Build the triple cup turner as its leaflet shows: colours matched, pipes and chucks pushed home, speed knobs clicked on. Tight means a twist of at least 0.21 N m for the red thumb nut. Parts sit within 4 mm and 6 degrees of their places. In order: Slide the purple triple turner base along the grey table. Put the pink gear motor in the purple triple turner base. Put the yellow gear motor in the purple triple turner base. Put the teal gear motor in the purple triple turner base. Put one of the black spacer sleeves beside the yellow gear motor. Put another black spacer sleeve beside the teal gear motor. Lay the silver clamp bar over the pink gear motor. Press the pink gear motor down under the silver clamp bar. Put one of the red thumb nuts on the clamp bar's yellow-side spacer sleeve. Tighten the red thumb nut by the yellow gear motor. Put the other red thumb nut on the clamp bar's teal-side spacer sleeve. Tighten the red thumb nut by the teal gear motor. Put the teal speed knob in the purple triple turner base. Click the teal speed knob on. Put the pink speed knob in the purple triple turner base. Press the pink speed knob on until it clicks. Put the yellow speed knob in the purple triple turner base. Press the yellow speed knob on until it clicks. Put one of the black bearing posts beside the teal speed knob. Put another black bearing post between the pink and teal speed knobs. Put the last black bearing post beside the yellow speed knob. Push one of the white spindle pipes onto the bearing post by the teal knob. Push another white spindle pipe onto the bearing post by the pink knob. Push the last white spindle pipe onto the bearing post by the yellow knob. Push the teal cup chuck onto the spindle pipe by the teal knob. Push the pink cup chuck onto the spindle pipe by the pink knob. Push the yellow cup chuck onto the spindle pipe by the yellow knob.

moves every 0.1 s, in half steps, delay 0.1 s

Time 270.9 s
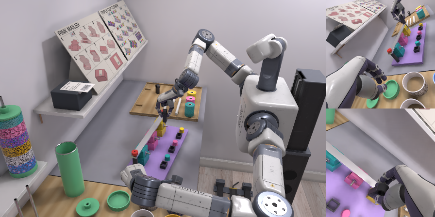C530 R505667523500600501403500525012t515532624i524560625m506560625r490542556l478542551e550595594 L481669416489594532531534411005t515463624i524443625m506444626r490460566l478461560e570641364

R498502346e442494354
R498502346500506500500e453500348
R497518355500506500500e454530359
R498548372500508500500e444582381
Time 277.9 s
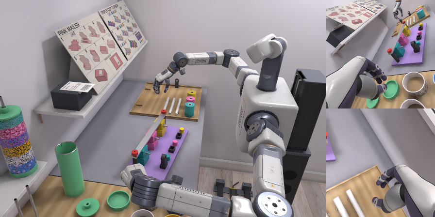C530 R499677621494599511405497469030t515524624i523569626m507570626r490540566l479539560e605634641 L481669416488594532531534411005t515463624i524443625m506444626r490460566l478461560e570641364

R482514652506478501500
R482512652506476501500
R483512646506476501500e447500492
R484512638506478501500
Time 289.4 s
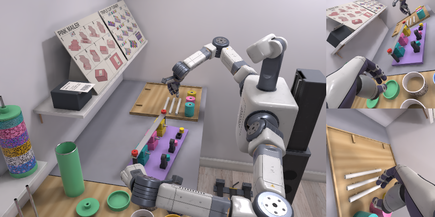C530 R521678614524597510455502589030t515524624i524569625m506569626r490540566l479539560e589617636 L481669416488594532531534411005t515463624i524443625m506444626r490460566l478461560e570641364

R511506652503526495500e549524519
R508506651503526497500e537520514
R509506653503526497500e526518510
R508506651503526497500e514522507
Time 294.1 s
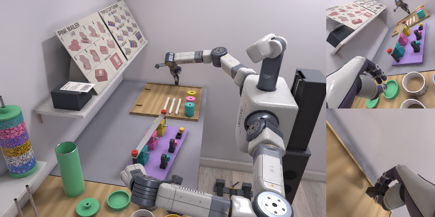C530 R527690688533594501498499600013t515532624i524560626m506559626r490540559l479540553e590629638 L481669416488594532531534411005t515463624i524443625m506444626r490460566l478461560e570641364

R490490346499466498500r500501498l500501498e547488510
R490492343499466498500e531492506
R492494341499468498500e515496503
R491494344499468498500r500501499l500501499e496494498
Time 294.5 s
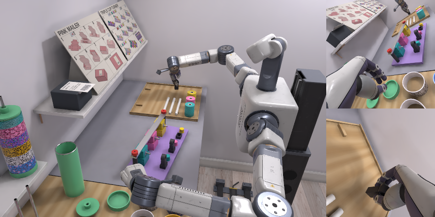C530 R525688659533594509476499597013t515532624i524560626m506559626r490541557l479541551e597627640 L481669416488594532531534411005t515463624i524443625m506444626r490460566l478461560e570641364

R492492341499466498500e486488496
R492492341499466498500e472482492
R493492343497466500500r499502499e457482486
R494494342497466500500e446480482
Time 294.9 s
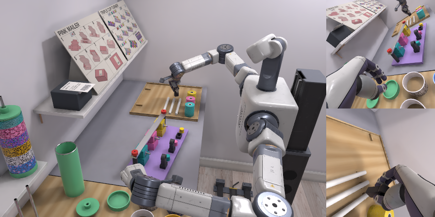C530 R523686630530594516455499589013t515532624i524560626m506559626r490542556l478542551e593625638 L481669416488594532531534411005t515463624i524443625m506444626r490460566l478461560e570641364

R497494342499466498500e433480475
R497494342499466498500e421476467
R499494341499466498500e412476459
R500494342499466498500e404472446
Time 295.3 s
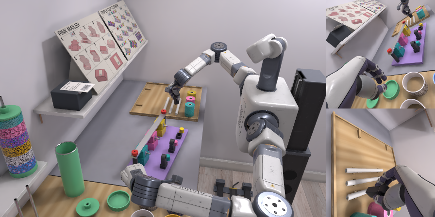C530 R523685601526594522437499577013t515532624i524560626m506559626r490543556l478542551e579620633 L481669416488594532531534411005t515463624i524443625m506444626r490460566l478461560e570641364

R503494343499466498500e399462430
R503494343499466498500e397448416
R502492341499466498500e398440398
R504492344499466498500e406440386
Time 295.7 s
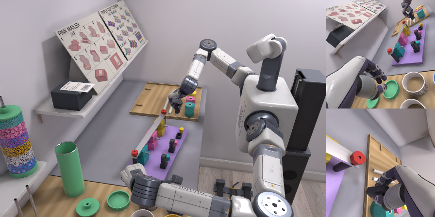C530 R523683572520594528421499561013t515532624i524560626m506559626r490543556l478542551e560612617 L481669416489594532531534411005t515463624i524443625m506444626r490460566l478461560e570641364

R504492344499466498500e414454379
R505496348497466500500e427458376
R504514373497468500500e443468386
R504534407499470498500e458488411
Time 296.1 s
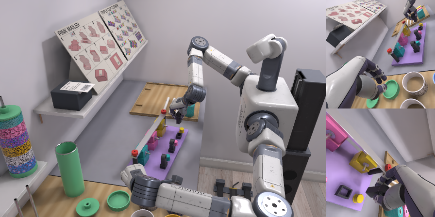C530 R524683544514594531410499543013t515532624i524560626m506559626r490543556l478542551e545603594 L481669416489594532531534411005t515463624i524443625m506444626r490460566l478461560e570641364

R501546450499480498500e469512450
R500544482
R500528500498498501500
hold
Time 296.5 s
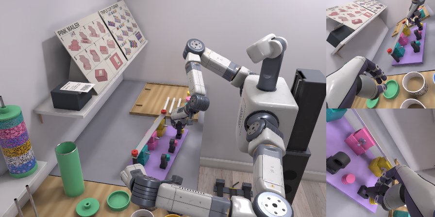C530 R524691538512594532406500534013t515532624i524560626m506559626r490543556l478542551e541606587 L481669416489594532531534411005t515463624i524443625m506444626r490460566l478461560e570641364

hold
hold
R498504501498496504500
R500508503498494507500
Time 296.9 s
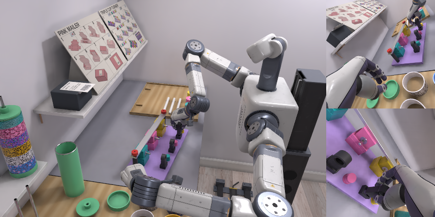C530 R524691538511594532406499534013t515532624i524560626m506559626r490543556l478542551e541606587 L481669416488594532531534411005t515463624i524443625m506444626r490460566l478461560e570641364

R501512502497494505500
R503514500
R500518500
R500522500
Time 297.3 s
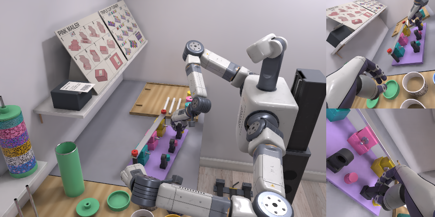C530 R524694538507595531405497531013t515532624i524560626m506559626r490543556l478542551e540608588 L481669416488594532531534411005t515463624i524443625m506444626r490460566l478461560e570641364

R500522500
R500518500
R500510500
hold
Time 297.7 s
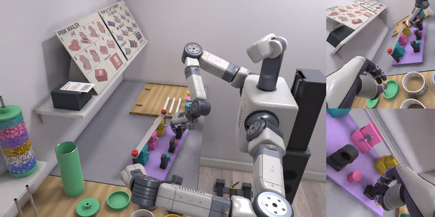C530 R524697538508595531405497531013t515532624i524560626m506559626r490543556l478542551e539610587 L481669416488594532531534411005t515463624i524443625m506444626r490460566l478461560e570641364

hold
Rt501514496i498492498m500493497
Rt500505499i499497499m500497499
Rt500499500i500501500m500501500
Rt500497500i501503500m500503500
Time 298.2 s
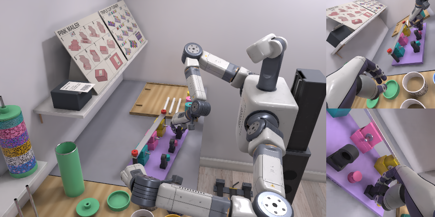C530 R524697538507595531405497531014t515531624i524560626m506560626r490543556l478542551e539610587 L481669416488594532531534411005t515463624i524443625m506444626r490460566l478461560e570641364

Rt500495500i500505500m500505500
Rt500495500i500506500m500507500r500498504l500499504
Rt500498500m500505500r500499504l500499503
Ri500502500r500498507l501498505
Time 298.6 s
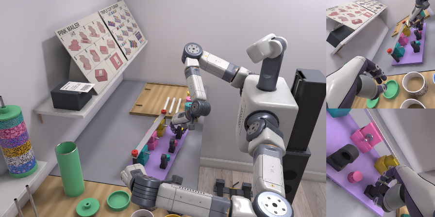C530 R524697538507595531405497531025t515526624i524566626m506566626r490542558l478541553e539610587 L481669416488594532531534411005t515463624i524443625m506444626r490460566l478461560e570641364

Rl500500503
Rr500500504l500501503
R500498500r500500502l500500502
R500482500r500500502
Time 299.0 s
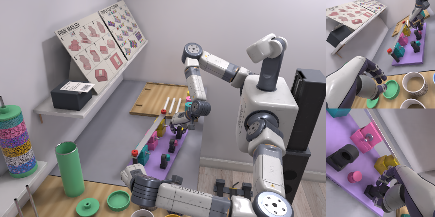C530 R524697538507595531405497531026t515526624i524567626m506567626r490541564l478541557e539610587 L481669416488594532531534411005t515463624i524443625m506444626r490460566l478461560e570641364

R500462500
R500434500498498501500r500500501l501500501e527456517
R500414500498496501500r500500501e537444524
R498388501493492501500e557434544
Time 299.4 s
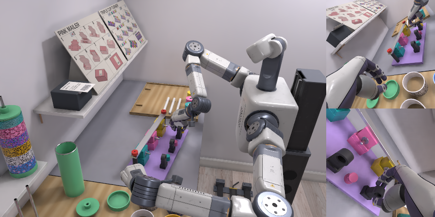C530 R524689538507595530405497531026t515526624i524567626m506567626r490541565l478540558e543603590 L481669416489594532531534411005t515463624i524443625m506444626r490460566l478461560e570641364

R495374504489486499500l500499501e570438564
R476374517484480500500
R450396531482476500500
R414444547480478501500
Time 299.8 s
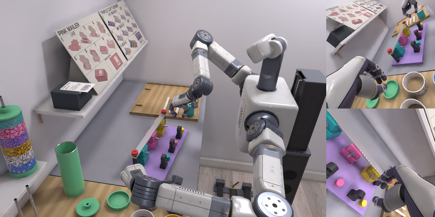C530 R521667539504597524402499521026t515526624i524567626m506567626r490540566l478539559e557595604 L481669416488594532531534411005t515463624i524443625m506444626r490460566l478461560e570641364

R392496560482480500500
R387538577484482500500e530568571
R399554588486482501500e536570569
R424562603486482501500t500501500e551570572
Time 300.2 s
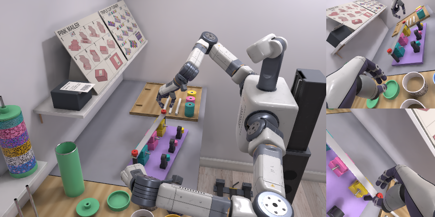C530 R502666551502599513400501508026t515526624i524567626m506567626r490540566l478539559e564606618 L481669416489594532532534411005t515463624i524443625m506444626r490460566l478461560e570641364

R447568616486482501500e564576575
R458572622486482501500e567572566
R459574617487484503500e557564551
R447568590491488502500e522546523
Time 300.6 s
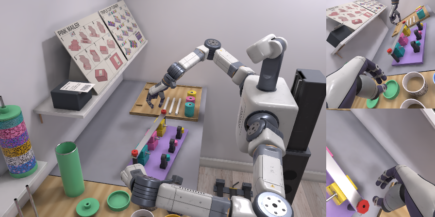C530 R491678572501600504400501496025t515527624i524567626m506567626r490540566l478539559e575620630 L481669416488594532531534411005t515463624i524443625m506444626r490460566l478461560e570641364

R439558561494494502500
R443540531
R456526516
R477512506
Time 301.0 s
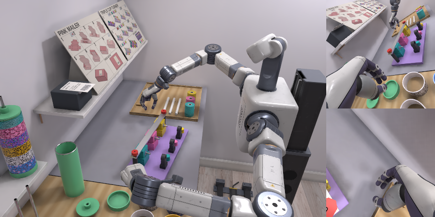C530 R481688583500600500400500492025t515527624i524567626m506567626r490540566l478539559e573624630 L481669416488594532532534411005t515463624i524443625m506444626r490460566l478461560e570641364

R491504502
hold
hold
hold
R500496500 L500498500
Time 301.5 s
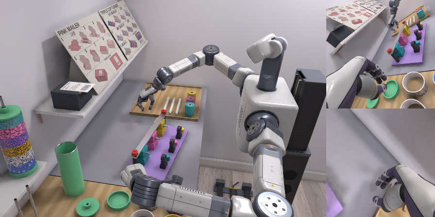C530 R479689583500600500400500492025t515527624i524567626m506567626r490540566l478539559e572625630 L481669416488594532531534411005t515463624i524443625m506444626r490460566l478461560e570641364

R500488500e500484500 L500488500e500484500
R500474500e500470500 L500474500e500470500
R500460500e499454498 L500458500e500454500
R502448499e500450500 L500448500e500450500
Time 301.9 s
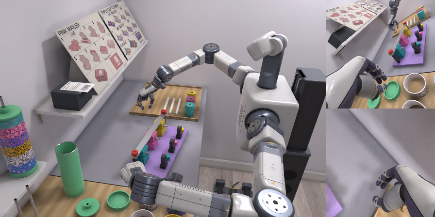C530 R479685583500600500400500492025t515527624i524567626m506567626r490540566l478539559e572620630 L481665416489594532531534411005t515463624i524443625m506444626r490460566l478461560e570637364

R500436500e502444499 L500436500e500448500
R500438500e503448500 L500440500e500452500
R500450500e500454500 L500450500e500456500
R500458500e500458500 L500458500e500456500
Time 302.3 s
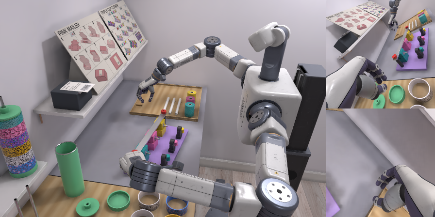C530 R479674583500600500400500493025t515527624i524567626m506567626r490540566l478539559e572610630 L481654416488594532531534411005t515463624i524443625m506444626r490460566l478461560e570627364

R500460500e500456500 L500458500e500456500
R500460500e500458500 L500458500e500458500
R500458500e500458500 L500458500e500460500
R500458500e500458500 L500460500e500458500
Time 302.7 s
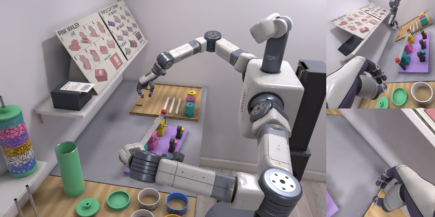C530 R479666583500600500400500492025t515527624i524567626m506567626r490540566l478539559e572602630 L481646416489594532531534411005t515463624i524443625m506444626r490460566l478461560e570619364

R500458500e500458500 L500458500e500456500
R500460500e500458500 L500460500e500456500
R500458500e500458500 L500458500e500458500
R500458500e500458500 L500458500e500460500
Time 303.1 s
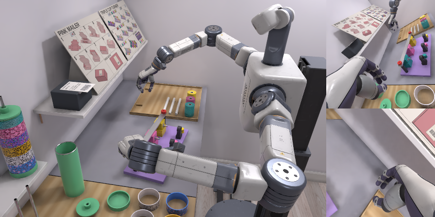C530 R479658583500600500400500493025t515527624i524567626m506567626r490540566l478539559e572594630 L481638416488594532531534411005t515463624i524443625m506444626r490460566l478461560e570611364

R500458500e500460500 L500458500e500460500
R500466500e498462501 L500468500e500458500
R500480500e497470500 L500480500e502466499
hold
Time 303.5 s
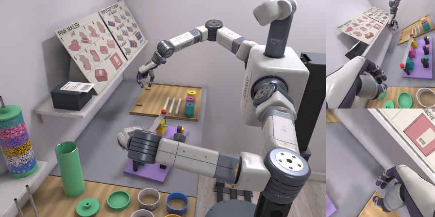C530 R479651583500600500400500492025t515527624i524567626m506567626r490540566l478539559e572587630 L481632416488594532532534411005t515463624i524443625m506444626r490460566l478461560e570604364

hold
hold
hold
hold
B500500498
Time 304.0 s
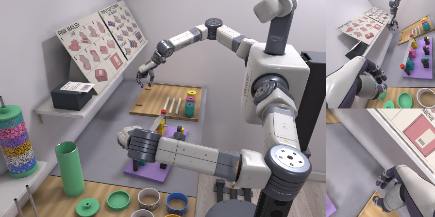C530 R479652583500600500400500492025t515527624i524567626m506567626r490540566l478539559e572587630 L481632416488594532531534411005t515463624i524443625m506444626r490460566l478461560e570603364

L500500500 B500500488
B500500471
B500500453
B500500440
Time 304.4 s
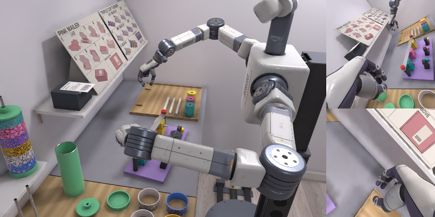C530 R483651590500600500400500498025t515527624i524567626m506567626r490540566l478539559e581587633 L477632423490594533527534410005t515463624i524443625m506444626r490460566l478461560e561603368

B500500435
B500500439
B500500451
B500500469
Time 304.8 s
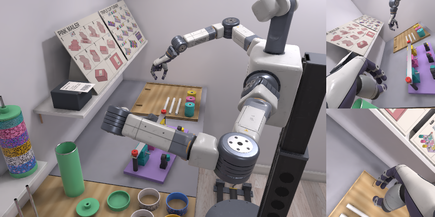C530 R502652613500600500401500515025t515527624i524567626m506567626r490540566l478539559e605587638 L466632450496594534511534406005t515463624i524443625m506444626r490460566l478461560e540604380

B500500487
hold
hold
hold
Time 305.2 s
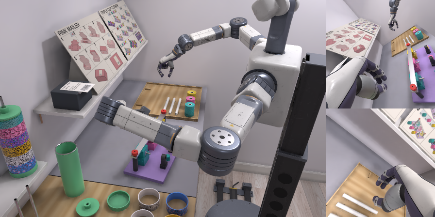C530 R506651617500600500402500519025t515527624i524567626m506567626r490540566l478539559e608587638 L465632455497594534507534406005t515463624i524443625m506444626r490460566l478461560e537603382

hold
hold
hold
hold
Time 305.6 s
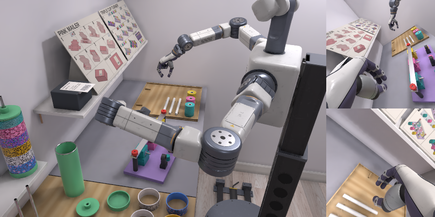C530 R506651617500600500402500519025t515527624i524567626m506567626r490540566l478539559e608587638 L465632455497594534507534406005t515463624i524443625m506444626r490460566l478461560e537603382

R500520500t500501500i500499500m500498500
R500544500
R500580500
R498606499
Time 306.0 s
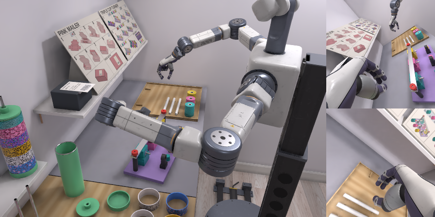C530 R506658617500600500402500519023t515528624i524566626m506566626r490540566l478539559e607590638 L465632455497594534507534406005t515463624i524443625m506444626r490460566l478461560e537603382

R498630499e475550497
R500642497e467560494
R500634497e470560491
R501618498500498500500
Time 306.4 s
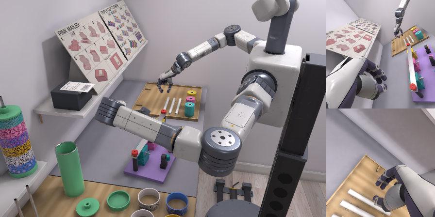C530 R506683617500600500402500519023t515528624i524566626m506565626r490540566l478539559e601601637 L465632455497594534507534406005t515463624i524443625m506444626r490460566l478461560e537603382

R500586500
R500560500
R498528499
hold
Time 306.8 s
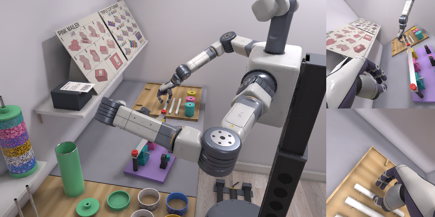C530 R506697616500600500402500518023t515528624i524566626m506565626r490540566l478539559e598608636 L465632455497594534507534406005t515463624i524443625m506444626r490460566l478461560e537604382

hold
hold
R503512500
R503526500
R501540498
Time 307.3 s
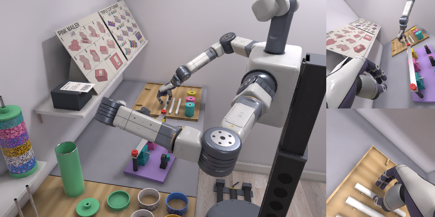C530 R506699616500600500402500518023t515528624i524566626m506565626r490540566l478539559e598609635 L465632455497594534507534406005t515463624i524443625m506444626r490460566l478461560e537604382

R500544500
R500540500500502500500
R500530500
R498516499e495504497
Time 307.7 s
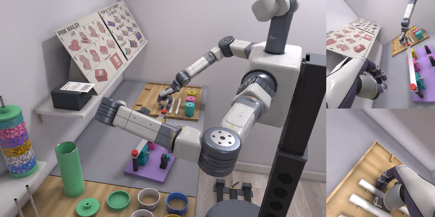C530 R506706616500600500402500518023t515528624i524566626m506565626r490540566l478539559e597614634 L465632455497594534507534406005t515463624i524443625m506444626r490460566l478461560e537604382

hold
hold
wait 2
Rt500505500i500494500m500494500
hold
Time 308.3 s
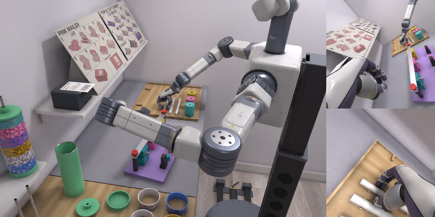C530 R506707616500600500402500518022t515528624i524566626m506565626r490540566l478539559e596614634 L465632455497594534507534406005t515463624i524443625m506444626r490460566l478461560e537603382

Ri500493499m500494499
Rt500504500i500493499m500494499
Rt500499500i500494500m500499500
Rt501507498i499497499m500497498r500500499
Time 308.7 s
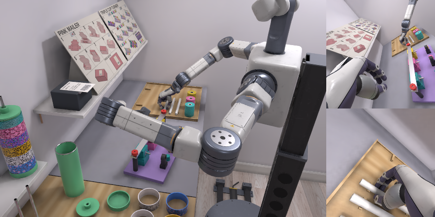C530 R506707616500600500402500518012t515531625i524559626m506559626r490540566l478539559e596614634 L465632455497594534507534406005t515463624i524443625m506444626r490460566l478461560e537603382

Rt502516495i498495498m500494497r500500497l501500498
Rt502522492i498492496m500491495
R502492501t502520493i498491496r500500497l501501497
R500476500t502520493i498490496m499490496r500500497
